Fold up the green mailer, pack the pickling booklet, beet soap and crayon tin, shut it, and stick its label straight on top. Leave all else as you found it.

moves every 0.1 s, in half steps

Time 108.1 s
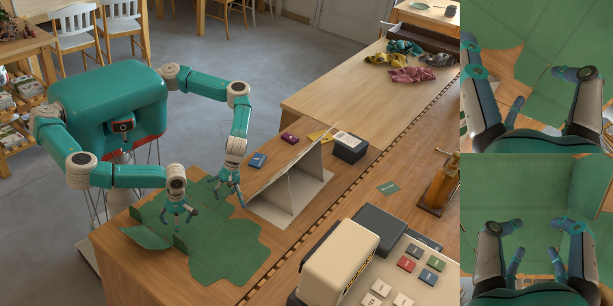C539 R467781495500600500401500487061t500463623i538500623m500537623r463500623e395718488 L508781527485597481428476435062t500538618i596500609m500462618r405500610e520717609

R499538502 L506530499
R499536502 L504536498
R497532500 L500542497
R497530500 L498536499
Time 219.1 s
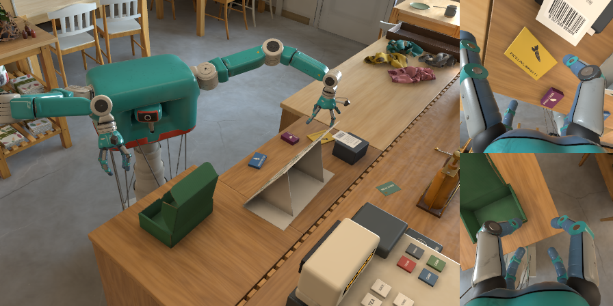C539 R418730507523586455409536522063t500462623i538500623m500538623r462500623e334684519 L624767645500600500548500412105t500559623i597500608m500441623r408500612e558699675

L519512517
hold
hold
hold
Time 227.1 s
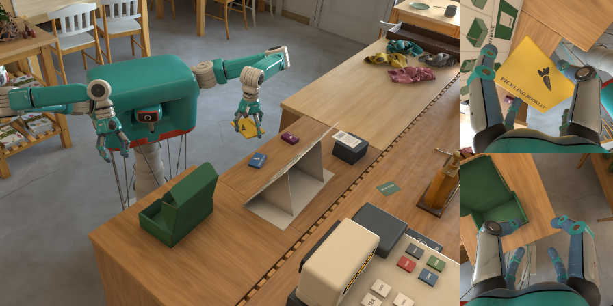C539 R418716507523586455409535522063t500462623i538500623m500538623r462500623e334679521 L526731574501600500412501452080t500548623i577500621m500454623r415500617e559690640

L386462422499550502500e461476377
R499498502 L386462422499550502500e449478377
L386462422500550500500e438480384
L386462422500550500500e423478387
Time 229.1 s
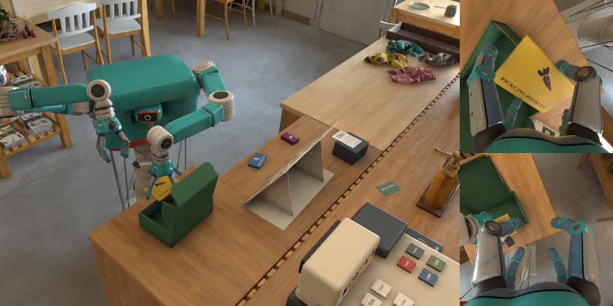C539 R418716507523586455409535522063t500462623i538500623m500538623r462500623e334679521 L452763519500600499421500562080t500548623i577500621m500455623r415500617e503707572

L542526462
L547544458
L540556465
L526572477
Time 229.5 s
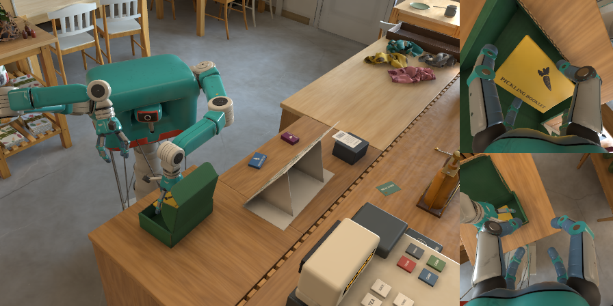C539 R418717506523586455409535522063t500462623i538500623m500538623r462500623e334679521 L462774511500600500421500562080t500548623i577500621m500455623r415500617e502713572

L513582490
L505576496
L501558498500500500500
L500532500
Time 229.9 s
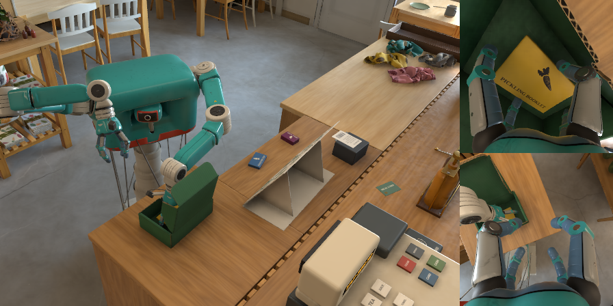C539 R418717507523586455409535522063t500462623i538500623m500538623r462500623e334679521 L463789510500600500421500562080t500548623i577500621m500455623r415500617e500722571

hold
hold
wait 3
L499500502
L499506502
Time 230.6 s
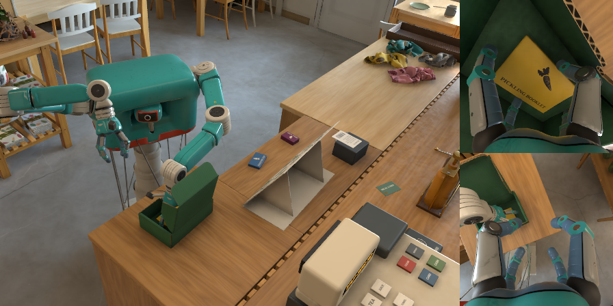C539 R418717507523586455409535522063t500462623i538500623m500538623r462500623e334679521 L463789510500600500421500562080t500548623i577500621m500455623r415500617e500723571

L499508502
L500508500
L502508501
L500508503
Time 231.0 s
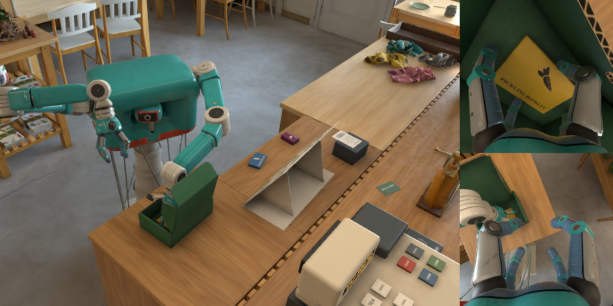C539 R418716507523586455409535522063t500462623i538500623m500538623r462500623e334679521 L463792510500600500421500562081t500549623i577500621m500455623r415500617e499724571

L499496502
hold
hold
L500498503
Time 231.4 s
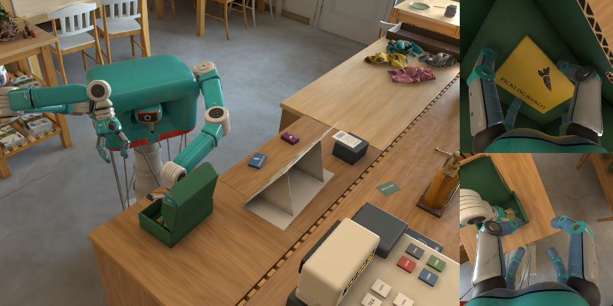C539 R418717507523587455409535522063t500462623i538500623m500538623r462500623e334679521 L463791510500600500421500562081t500549623i577500621m500455623r415500617e499724571

hold
hold
Lt500495500m500507500
Lt500498500m500502500
Lt500501500m500499500
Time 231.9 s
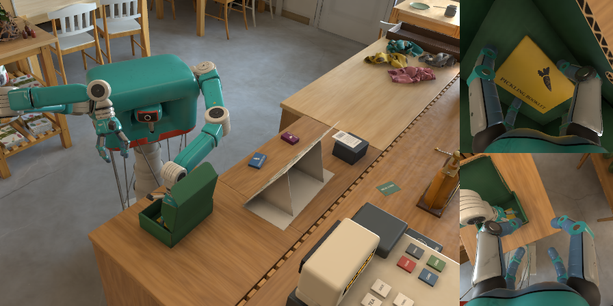C539 R418717507523586455409535522063t500462623i538500623m500538623r462500623e334679521 L463791510500600500421500562081t500549623i577500621m500454623r415500617e500724571

Lt500502500m500498500
Lt500503500m500497500
Lt500504500m500496500
Lt500505500i509500495m500492500r495500496
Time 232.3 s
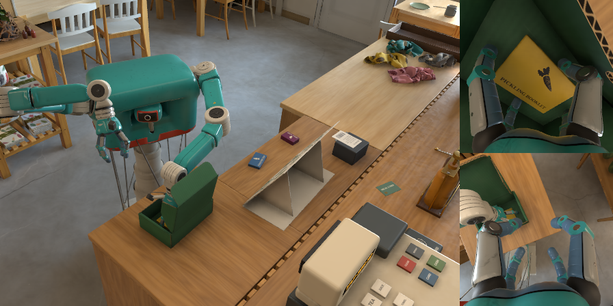C539 R418717507523586455409535522063t500462623i538500623m500538623r462500623e334679521 L463791510500600500421500562087t500552623i577500621m500451623r415500617e500724571

Lt500503500i513500492r492500494
Li512500493m500496500r492500493
Li508500495r493500494
Li506500496
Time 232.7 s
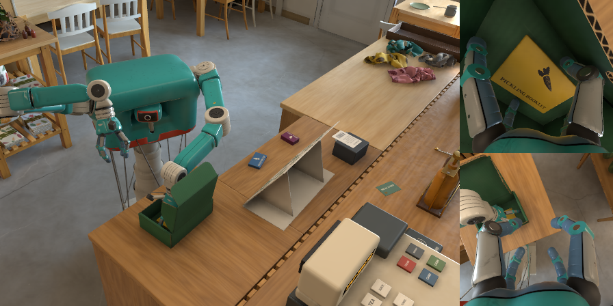C539 R418717507523586455409535522063t500462623i538500623m500538623r462500623e334679521 L463792510500600500421500562096t500555624i590500614m500446623r408500612e500724571

Li506500496
Li505500496r494500495
hold
Lr497500497
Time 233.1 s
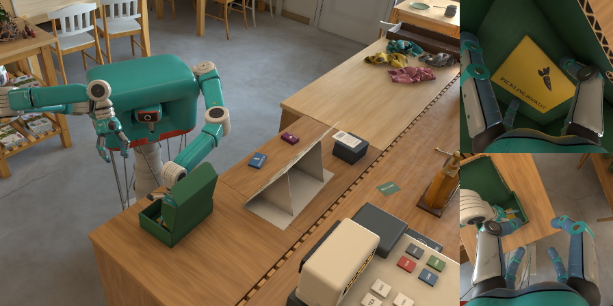C539 R418717507523586455409535522063t500462623i538500623m500538623r462500623e334679521 L463791510500600500421500562096t500555624i595500609m500446623r405500610e500724571

R500502500 L499492502i501500499r498500498
R505524494 L499464502
R509548489 L499432502r498500498
R504560498 L498412503r497500497
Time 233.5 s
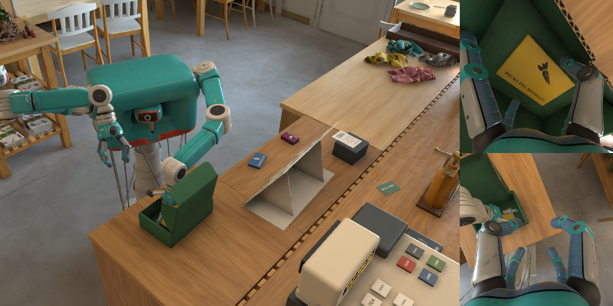C539 R419722505523587456409535522063t500462623i538500623m500538623r462500623e335681520 L463785510500600500421500562096t500555624i596500609m500446623r406500610e501720571

R495558509 L492406507
R493534509 L472412524
R495510506 L455422541
L470420552
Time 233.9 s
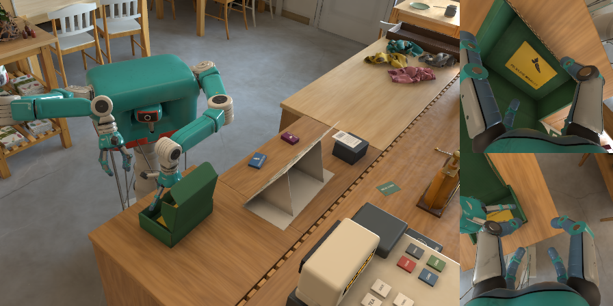C539 R418730506523586455409535522063t500462623i538500623m500538623r462500623e334685519 L458767514500600500421500562096t500555624i596500608m500446623r406500610e502710572

L494408556
L524392557500502500500
L546384555
L560388557
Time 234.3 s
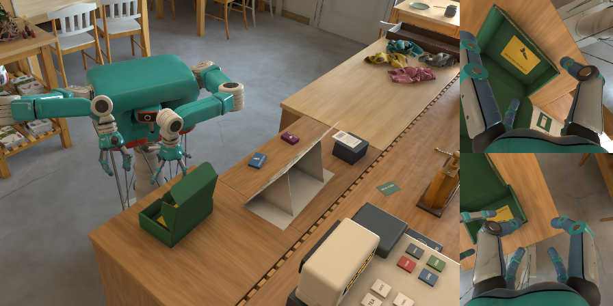C539 R418730506523586455409536522063t500462623i538500623m500538623r462500623e334684519 L461745526500600499422501562096t500555624i596500608m500446623r406500610e513697577

L566406561503502500500
L579440571503504500500
L588478579
L599508587500502500500
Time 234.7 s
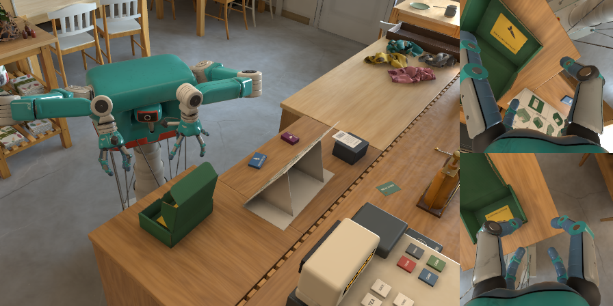C539 R418730506523586455409536522063t500462623i538500623m500538623r462500623e334684519 L478732541500600500423500564096t500555624i596500608m500446623r406500610e531691589

L603524592500502500500
L605530594
L605530594503504500500
L603530592e574516620
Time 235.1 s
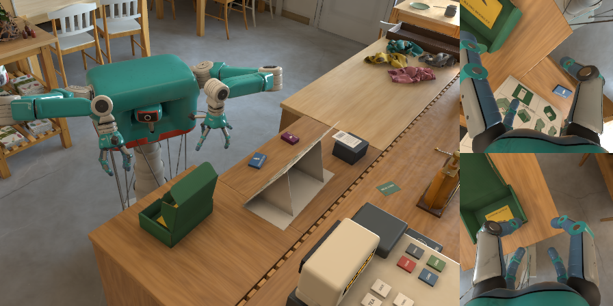C539 R419730506523587456409536522063t500462623i538500623m500538623r462500623e334684519 L500738561500600499424500565096t500555624i596500608m500446623r406500610e552696611

L604532591501504498500e563510635
L608532589
L611532586
L612532584502502501500
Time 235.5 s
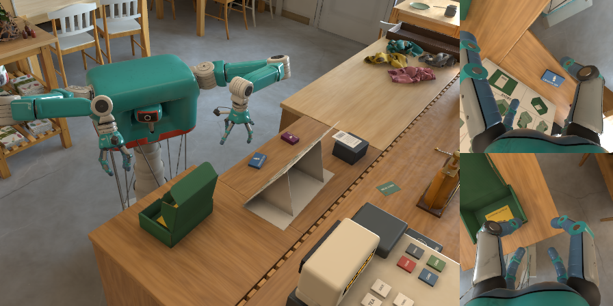C539 R419730506523587456409536522063t500462623i538500623m500538623r462500623e334685519 L523745580500600499425501567096t500555624i596500608m500446623r406500610e562698641

L609532582502504501500
L607534588501504498500
L604534591
L602532597501502498500
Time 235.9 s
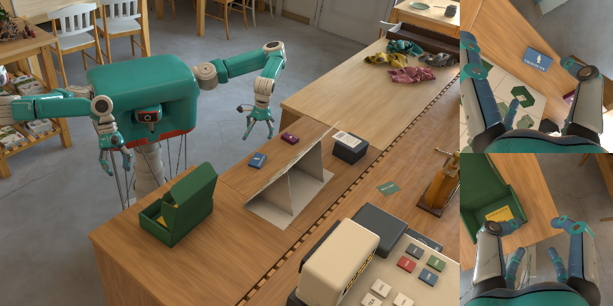C539 R419730506523587455409536522063t500462623i538500623m500538623r462500623e334685519 L546753599500600500427500568096t500555624i596500608m500446623r406500610e558697670

L598532596500504500500
L597532597500504500500
L597532597
L598532599501504498500e465482546
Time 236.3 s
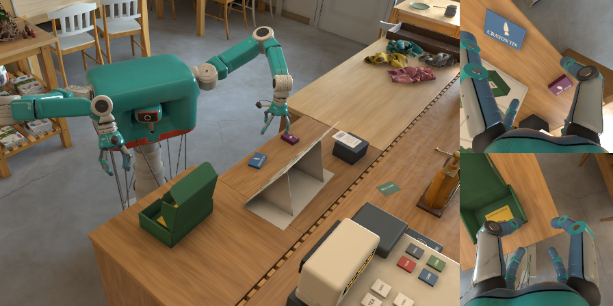C539 R418730506523586455409536522063t500462623i538500623m500538623r462500623e334685519 L567761620500600500428500570096t500555624i596500608m500446623r406500610e548689688

L596532595
L583528582
L564522565500502500500
L535510537
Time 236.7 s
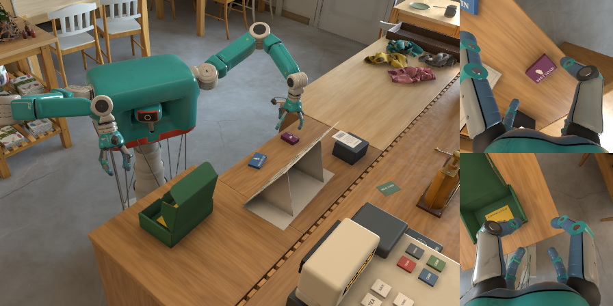C539 R419730506523586455409536522063t500462623i538500623m500538623r462500623e334684519 L584767638500600500430500571096t500555624i596500608m500446623r406500610e544688693

L510502513
hold
hold
hold
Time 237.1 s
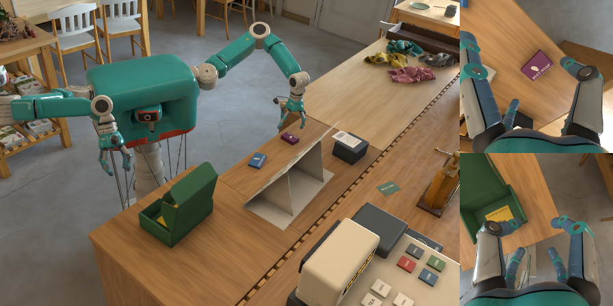C539 R418730506523586455409536522063t500462623i538500623m500538623r462500623e334684519 L586768639500600500430500571096t500555624i596500608m500446623r406500611e544688693

L500498500r498500498
Lt500503501i497500503m500497501r501500501
Lt500509501i490500508m500491501r508500506
Lt500511500i482500512m500486500r516500510
Lt500514499i479500512m500485499r519500511
hold
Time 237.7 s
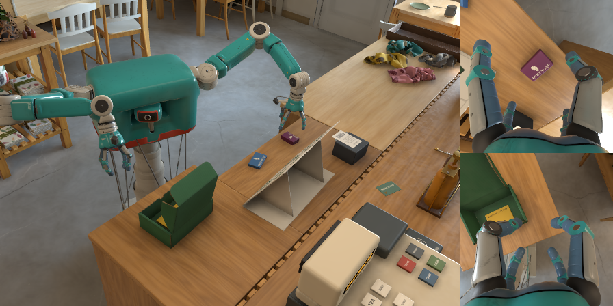C539 R418730506523586455409536522063t500462623i538500623m500538623r462500623e334684519 L586768639500600500430500571120t500566624i581500619m500433624r419500619e544688693

hold
hold
hold
L500508500t500495500i494500501m500505500r505500500
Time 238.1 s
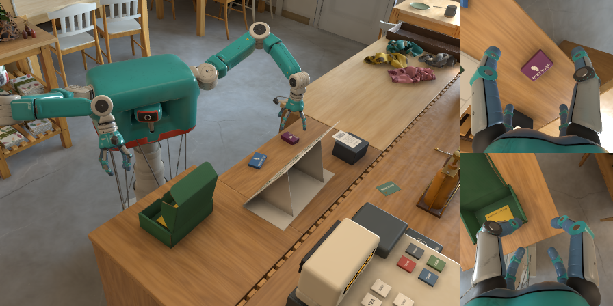C539 R419730506523586455409536522063t500462623i538500623m500538623r462500623e334684519 L586768639500600500430500571126t500572623i573500623m500427623r426500623e544688693

L502518501t500488500i486500501m500513500r513500500
L502522501
L503522500t500491500i489500500m500512500r511500500
L503522500t500494500i497500500m500505500r504500500
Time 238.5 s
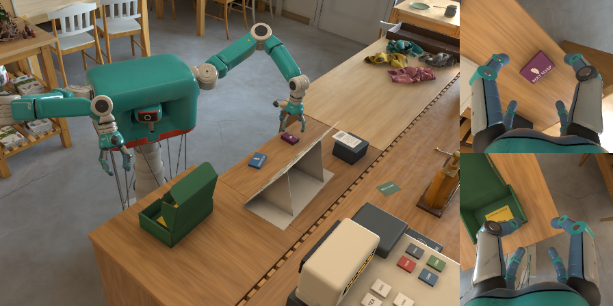C539 R418730506523586455409536522063t500462623i538500623m500538623r462500623e334684519 L586773639500600500430500571107t500560623i559500624m500440623r440500623e545689691

L503524500t500495500i497500500m500504500r504500500
L502524501t500503500i495500500m500506500r505500500
L502522501t500492501i478500499m500522499r522500499
L502522501t500499500i499500500m500501500r501500500
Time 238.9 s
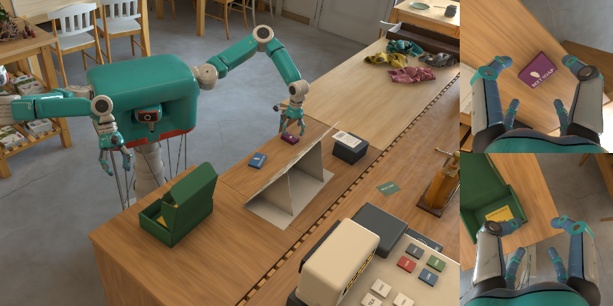C539 R418730506523586455409536522063t500462623i538500623m500538623r462500623e334684519 L587778639500600500430500571095t500558624i552500624m500449623r447500624e547690690

L501526498t500489500i487500500m500511500r513500500
L501528498t500502499i510500500m500489500r491500500
L502532501i507500499
L502540501
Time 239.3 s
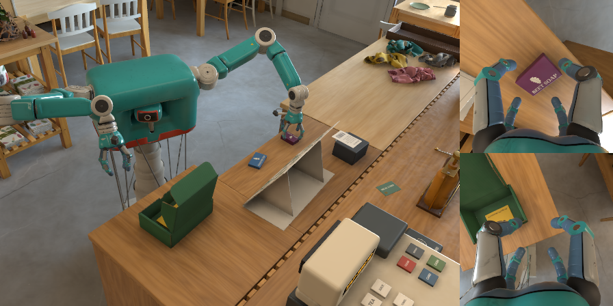C539 R418730506523586455409536522063t500462623i538500623m500538623r462500623e334684519 L587785639500600500430500571091t500553624i551500624m500449624r449500624e549692688

L500544500r495500499
L500530500
hold
hold
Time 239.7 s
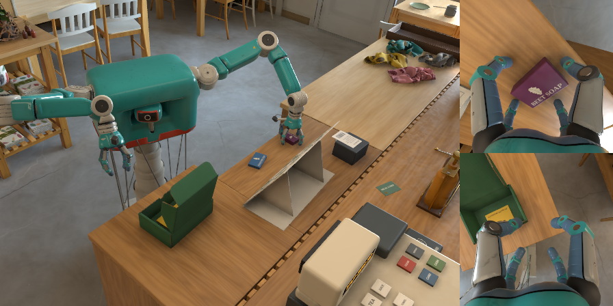C539 R419730506523586455409535522063t500462623i538500623m500538623r462500623e334684519 L587791639500600500430500571097t500555623i555500623m500445623r445500623e551694685

hold
Lt500495500i496500500m500504500r505500500
Lt500487500i488500500m500512500r512500500
Li488500500m500512500r512500500
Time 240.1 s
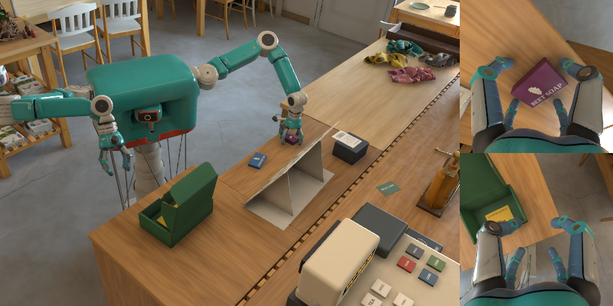C539 R419730506523586455409536522063t500462623i538500623m500538623r462500623e334684519 L587791639500600500430500571089t500551623i552500623m500448623r448500623e551694685

Li488500500m500512500r512500500
Lt500507500i497500500m500503500r503500500
Lt500504500i495500500m500504500r505500500
Lt500499500i492500499m500509499r508500499
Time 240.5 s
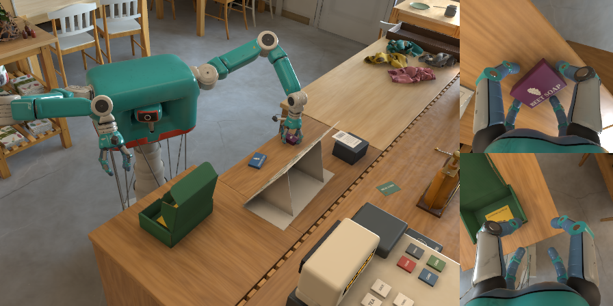C539 R419730506523586455409536522063t500462623i538500623m500538623r462500623e334684519 L587791639500600500430500571078t500549624i542500623m500457623r458500623e551694685

Lt500490499i485500498m500515498r515500498
Lt500489498i486500497m500515497r514500497
Lt500488498i488500497m500515497r512500497
Lt500487498i492500498m500516496r508500498
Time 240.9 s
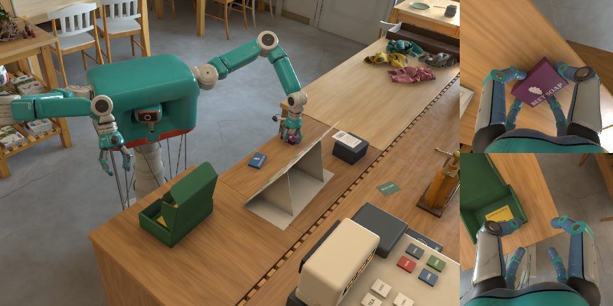C539 R419730506523586455409536522063t500462623i538500623m500538623r462500623e334684519 L587791639500600500430500571070t500545623i529500621m500462623r469500621e551694685

Li494500499m500516497r507500499
hold
Li495500499
hold
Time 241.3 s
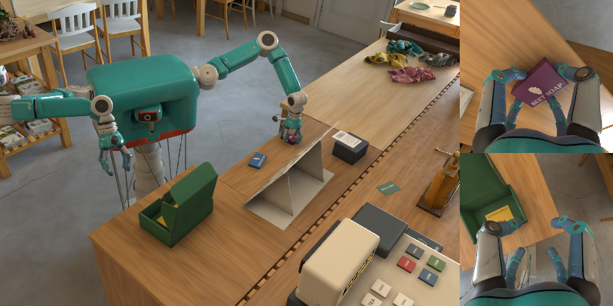C539 R419730506523586455409536522063t500462623i538500623m500538623r462500623e334684519 L587791639500600500430500571070t500545623i529500621m500462623r469500622e551694685

R501494498
R506470492
R510446487
R502434497
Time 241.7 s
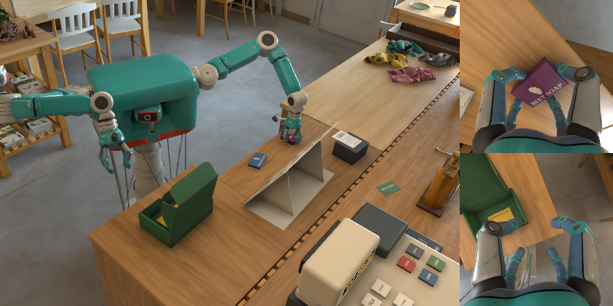C539 R420725505523586455409536522063t500462623i538500623m500538623r462500623e335683519 L587791639500600500430500571070t500545623i529500621m500462623r469500622e551694685

R491438511
R490460513
R496482505
hold
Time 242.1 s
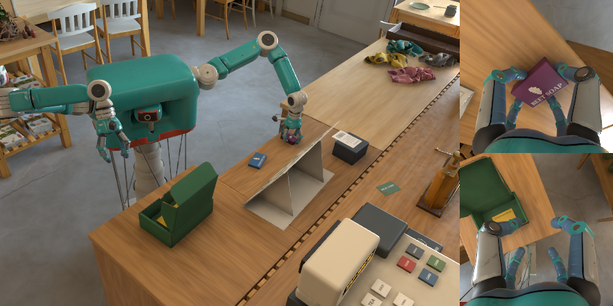C539 R419716506523586455409536522063t500462623i538500623m500538623r462500623e335680521 L587791639500600500430500571070t500545623i529500621m500462623r469500622e551694685

hold
L499488502
L499474502
L498448499
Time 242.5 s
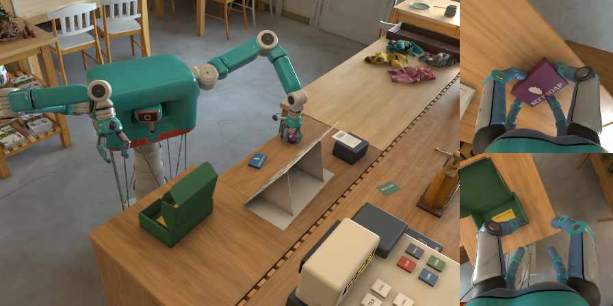C539 R419716506523586455409535522063t500462623i538500623m500538623r462500623e335680520 L587789639500600500430500571070t500545623i529500621m500462623r469500622e551693686

L492428494500498500500
L469428471
R499498502 L442442448
L420456423500498500500
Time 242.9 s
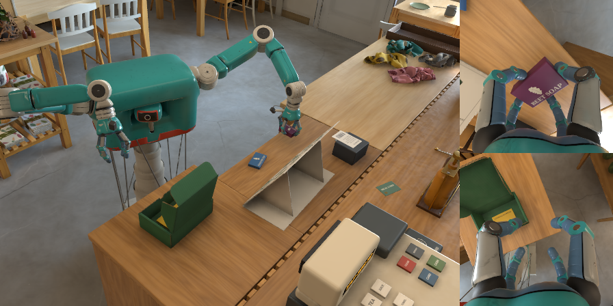C539 R419716506523586455409535522063t500462623i538500623m500538623r462500623e335680520 L581775633500600500429500571070t500545623i529500621m500462623r469500622e547690689

L407466411500496500500
L399468404
L399468404500498500500
L398468403500496500500
